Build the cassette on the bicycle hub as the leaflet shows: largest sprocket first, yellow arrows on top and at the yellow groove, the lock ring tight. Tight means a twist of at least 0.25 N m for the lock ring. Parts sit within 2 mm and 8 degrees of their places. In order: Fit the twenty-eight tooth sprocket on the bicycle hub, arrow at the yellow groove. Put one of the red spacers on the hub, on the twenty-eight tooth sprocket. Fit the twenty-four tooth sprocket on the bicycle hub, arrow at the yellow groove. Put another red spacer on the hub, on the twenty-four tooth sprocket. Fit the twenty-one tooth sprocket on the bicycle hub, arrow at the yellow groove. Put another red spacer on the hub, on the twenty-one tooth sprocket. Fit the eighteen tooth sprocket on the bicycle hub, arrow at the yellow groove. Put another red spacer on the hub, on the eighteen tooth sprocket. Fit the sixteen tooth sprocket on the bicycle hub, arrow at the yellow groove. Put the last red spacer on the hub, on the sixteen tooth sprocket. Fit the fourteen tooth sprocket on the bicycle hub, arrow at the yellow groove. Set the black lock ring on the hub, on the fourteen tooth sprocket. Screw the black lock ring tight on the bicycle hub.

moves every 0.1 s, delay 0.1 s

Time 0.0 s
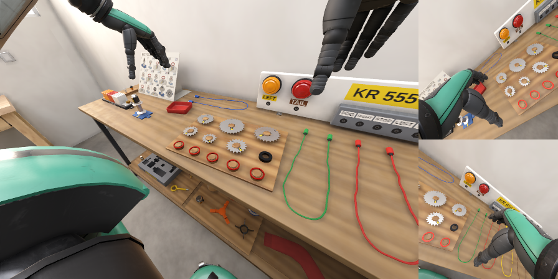C540 R540517307500600501562500578096t515488623i521606624m504606625r487607622l472604602e584492230 L451520360500600500438500421096t515512623i521394624m504394625r487393622l472396602e388518291 E539533

hold
E490500
E465500
E430499
E398499
E381498
E383499
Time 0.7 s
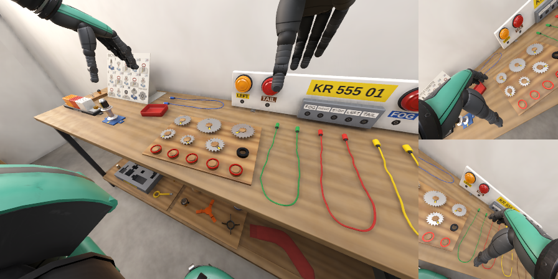C541 R522517314500600501544500590096t515488623i521606624m504606625r487607622l472604602e582492248 L424520347500600500456500410096t515512623i521394624m504394625r487393622l472396602e377518266 E527533

E405499
E440499
hold
hold
hold
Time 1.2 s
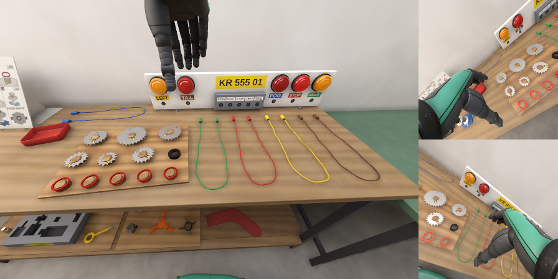C542 R481517316500600500501500600096t515488623i521606624m504606625r487607622l472604602e564492283 L379520304500600500500500400096t515512623i521394624m504394625r487393622l472396602e372518210 E501533

hold
hold
hold
R512500499t500503501i500497501m500497500r500497500l500498501 L512500501t500497501i500503501m500503500r500503500l500502501
R523500498500501500500t500508501i500492501m500491500r500491500l500494503 L524500503500499500500t500492501i500508501m500509500r500509500l500506503
R528500498497507500500t500512501i500489501m500488500r500488500l500492504e520497493 L534500505498496500500t500488501i500511501m500512500r500512500l500508504
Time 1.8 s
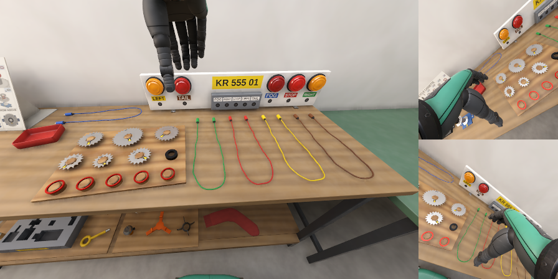C542 R483517316500600501500499600096t515489623i521604625m504605625r487605622l472603603e565492283 L381520303501600500501500400096t515511623i521396625m504395625r487395622l472397603e372518209 E500533

R526501499495513500500t500512500i500488500m500488500r500488500e513490489 L536499506497492500500t500489500i500512500m500512500r500512500
R521503500494516501500t500511500i500489500m500488500r500488500l501496502e509487487 L532501506495488500500t500489500i500511500m500512500r500512500l501504502e496503530
R518506500494516501500t500512500i500489500m500488500r500488500l501493503e508488488 L527503505495485499500t500488500i500511500m500512500r500512500l501507503e500491522
R518507499494516501500t500514500i500488500m500488500r500488500l501488503e507488488 L526504505494484498500t500486500i500512500m500512500r500512500l501512503
R521509499493518502500t500513500i500489500m500488500r500488500l500491502e507490489 L531505505493482498500t500488500i500511500m500512500r500512500l500509502
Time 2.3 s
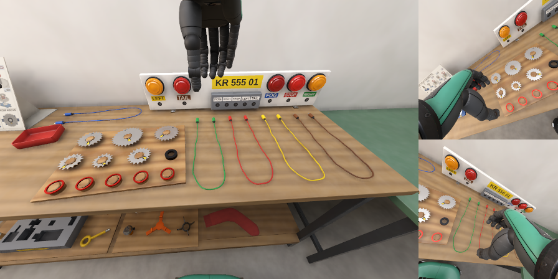C542 R494519315497600492522508597063t515508624i521585626m504586625r488585622l473593608e572489278 L397521305502600493519493402063t515492624i521415626m504415625r488414622l473407608e371518219 E500533

R527515498491524503500t500511500i500488500m500488500r500488500l500490500e510492488 L543511507491476497500t500489500i500512500m500512500r500512500l500510500
R533520499490530505500t500509500i500488500m500488500r500488500l500489500e514497490 L554519510489470495500t500491500i500512500m500512500r500512500l500511500
R534525499489533506500t500509500i500488500m500488500r500489500l500488500e519504494 L558526512488467493500t500491500i500512500m500511500r500511500l500512500
R533527500490533508500t500509500i500494500m500495500r500495500l500488500e523511498 L556529511489466491500t500491500i500506500m500505500r500505500l500512500
R532528499491533508500t500503500i500496500m500496500r500496500l500496500e526514497 L553529510490466490500t500501500i500502500m500501500r500504500l500509500e528472539
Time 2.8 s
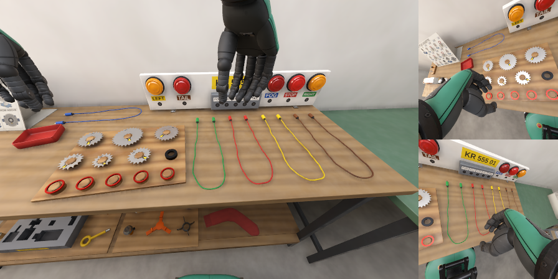C542 R508528314482596480563526573028t515524624i521567626m504567626r488568622l473574609e578486273 L421529310516597479560474424029t515477624i521433626m504432625r488432622l473426609e384488224 E500533

R532527497492533509500t500503500l500495500e529516495 L553529508492466489500t501490497i500507498m500504499e516493547
R532527496493533510500t500502499i500496499m500498499l500497500e532518492 L552529508493466488500t500498500i500502500m500502500l500502500e509505548
R531527496494532511500t500500499i500499500m500499500l500499500e534519488 L550528507494467487500t500492498i500504499m500502499e507509543
R531527496496532511500t500501500l500499500 L547525507496469488500t499504501i500498501m500500501e505512537
R529525496497530510500l500499500 L541522505498473489500t499500500i500500499m500501500e504512530
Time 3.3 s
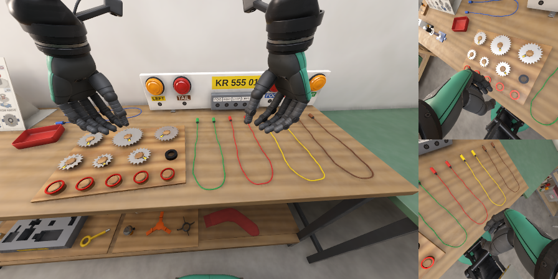C542 R523542313455588487585547525021t515528624i521564625m504565625r488565622l473568609e594495270 L450544314545588484583452472018t515469623i521437625m504435625r488435622l473433609e394483246 E500533

R524521496498525509500 L532517504499479491500t501491498i500505499m500503499e502511522
R517515496499518507500 L522512502499485493500t500500501i500499500m500500499e501509514
R509508498500510503500 L510506501500492496500i500497501m500499500e499506507
hold
hold
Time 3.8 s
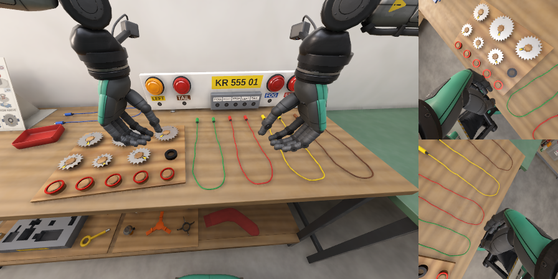C542 R532550313443582503582557495021t515528624i521564626m504565625r488565622l472567609e606503263 L463550316557582497582443496019t515470624i521436625m504436625r488435622l473433609e396487257 E500533

L499500500
B500501500
B500507501
B501516502
B502528503
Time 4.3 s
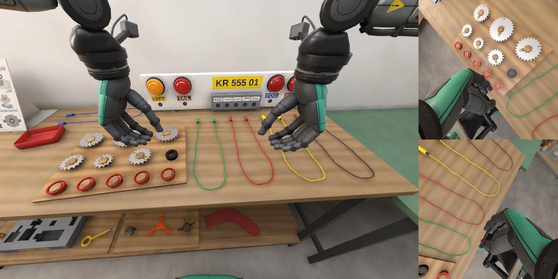C542 R532551313443582503582557496021t515528624i521564626m504565625r488565622l472567609e606503263 L462550316557582497582443496021t515471625i521435625m504435625r488435622l473433609e395487257 E500533

R494499500500500500500 B502538503
R495499500 B502547504
B502553505
R499499499 B503559506
B503563507
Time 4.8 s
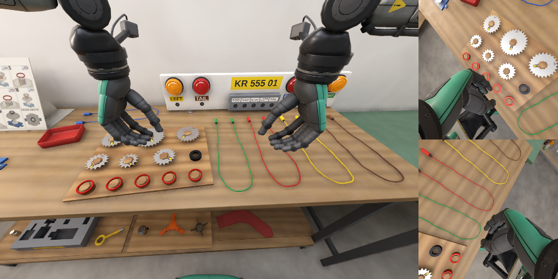C542 R532550313443582503582558496021t515528624i521564626m504565625r488565622l472567609e610503262 L462550316557582497582443496021t515471625i521435625m504435625r488435622l473433609e398487257 E500533

B503565507
B503564507
B503562506
B503558506
B503552505
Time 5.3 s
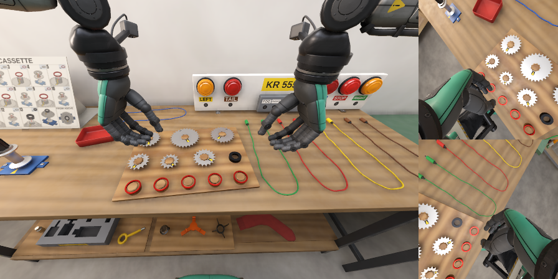C542 R532550313443582503582557496021t515528624i521564626m504565625r488565622l472567609e610503262 L462550316557582497582443496021t515471625i521435625m504435625r488435622l473433609e399487257 E500533

B502545504
B502536503
B501526503
B501515502
hold
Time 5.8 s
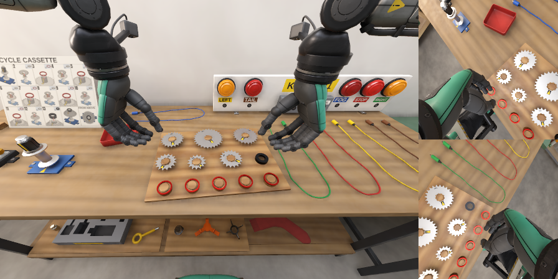C542 R532550313443582503582557496021t515528624i521564626m504565625r488565622l472567609e609503262 L463550316558582497582442496021t515471625i521435625m504435625r488435622l473433609e397487257 E500533

hold
hold
hold
hold
R494505510500498500500 L502505507500498500500
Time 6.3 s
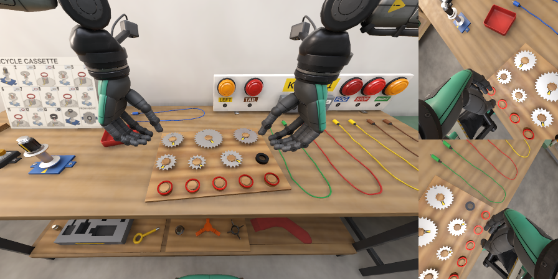C542 R532550313443582503582558496021t515528624i521564626m504565625r488565622l472567609e606503263 L462550316557582497582443496021t515471625i521435625m504435625r488435622l473433609e395487257 E500533

R491511521500496500500 L509511516500496500500e509504517
R487518533500493500500 L515517525500493500500e512512528
R483521541500492500500 L517521531500491500500e513518533
R479525547500490500500 L519525537500490500500e517523537
R477527551501490500500 L520527540500489499500e523522537
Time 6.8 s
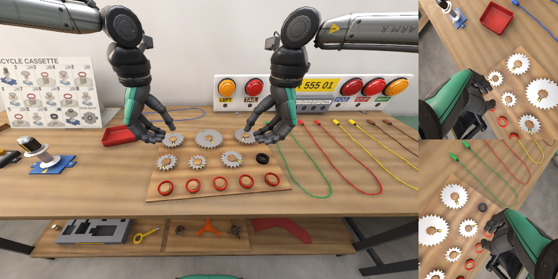C542 R526558326443582496582558504021t515528624i521564626m504565625r488565622l472567609e599503271 L468558327557582503582443504021t515471625i521435625m504435625r488435622l473433609e400491267 E500533

R479526546501491500500 L520526536501490499500e519531535
R482522540501492500500 L518521530501492500500e510547533
R484520535501493500500 L514519525501493500500
R484520536501495500500 L507511517501494499500
R484521535 Le496533508
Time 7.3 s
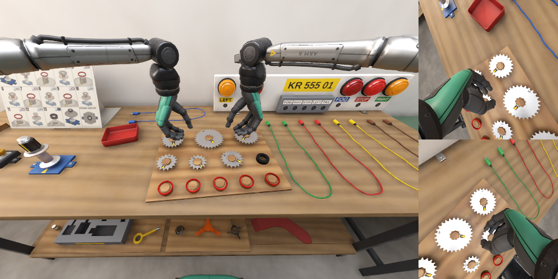C542 R516570347444582488580557516021t515528624i521564626m504565625r488565622l472567609e583509286 L477570343556582511581443516021t515471625i521435625m504435625r488435622l473433609e409509284 E500533

R489515523e480510510 L499500500e493527504
R495506509
hold
L501498499501500500500
hold
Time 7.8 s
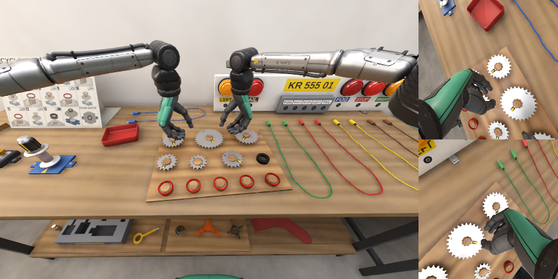C542 R512575355444582487580557517021t515528624i521564626m504565625r488565622l472567609e573513291 L477570344556582512580442517021t515471625i521435625m504435625r488435622l473433609e408518286 E500533

hold
L495490493e494489494
L490479486e490475486
L485468479e485467479
L484465475e484468476
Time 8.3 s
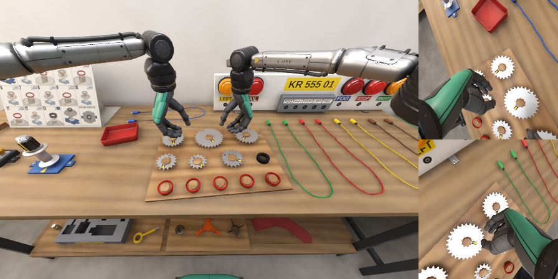C542 R512574355444582487580557517021t515528624i521564626m504565625r488565622l472567609e573513290 L475564340556582513580442517021t515471625i521435625m504435625r488435622l473433609e406512283 E500533

L485468477
L488476482
L494487491e495492491
R500500501 L498495497
hold
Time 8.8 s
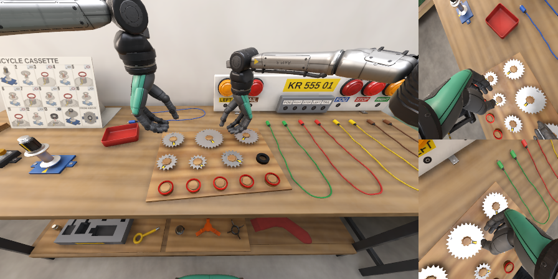C542 R512575355444582488580557517021t515528624i521564626m504565625r488565622l472567609e573513291 L469553332557581513580442517021t515471625i521435625m504435625r488435622l473433609e399503274 E500533

hold
hold
hold
hold
L498499500
L494498501500498500500
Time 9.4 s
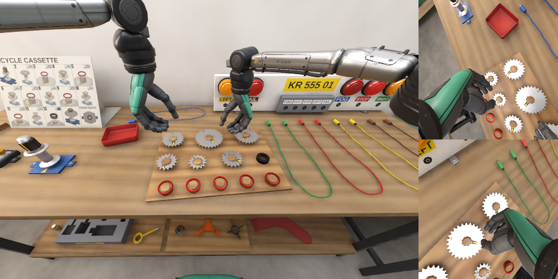C542 R512575355444582488580557517021t515528624i521564626m504565625r488565622l472567609e573513291 L469552332557582513580442517021t515471625i521435625m504435625r488435622l473433609e399502274 E500533

L490497501501497500500e495497494
L486495501501496500500e494494491
L481494501501495500500e492493488
L477493501501493499500e490492485
L474492501501492499500e488493483
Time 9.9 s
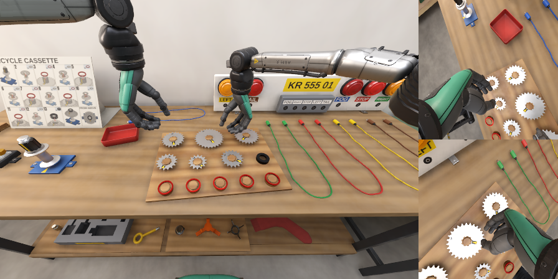C542 R512575355444582488580557517021t515528624i521564626m504565625r488565622l472567609e573513291 L462551333556581517578442522021t515471625i521435625m504435625r488435622l473433609e397500271 E500533

L471491500501491498500e486494480
L467491498501490497500e485495477
L465490497501489496500e483496474
L463489496502489495500e482498472
L463490494502488493500e482500470
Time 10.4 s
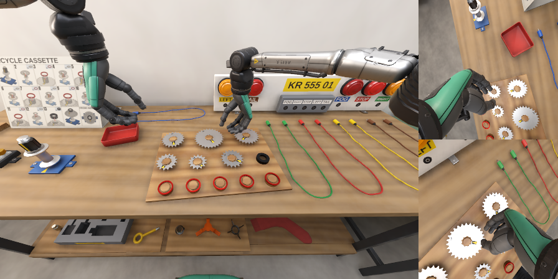C542 R512575355444582488580557517021t515528624i521564626m504565625r488565622l472567609e573513291 L446546333556578529570437533021t515471625i521435625m504435625r488435622l473433609e389498260 E500533

L463492492501488492500e482503469
L465493490501488490500e482507469
L467495489501488488500e481511468
L471498488501489486500e482516469
L476500488501490484500e483520471
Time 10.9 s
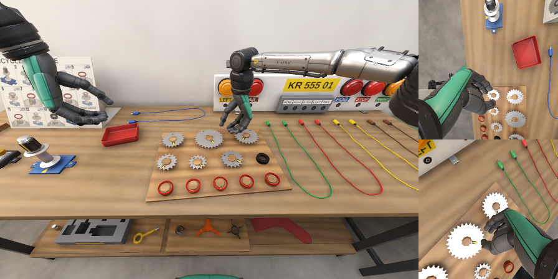C542 R512575356444582488580557517021t515528624i521564626m504565625r488565622l472567609e573513291 L428542329561566543549425544021t515471625i521435625m504435625r488435622l473433609e380501244 E500533

L482502488501491483500e484524473
L488502490502492483500e486526476
L494504492503493484500e488530481
L500505495503495486500e490532486
L506505498504497487500e492532491
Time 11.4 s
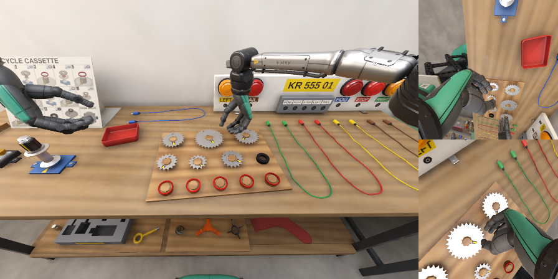C542 R512575356444582488580557517021t515528624i521564626m504565625r488565622l472567609e573513291 L421542324570545555519413546021t515471625i521435625m504435625r488435622l473433609e372514231 E500533

L512504500504499487500e494534497
L518504502503501487500
L520506504502502488500
L521508507501504489500
L525508508501506491500
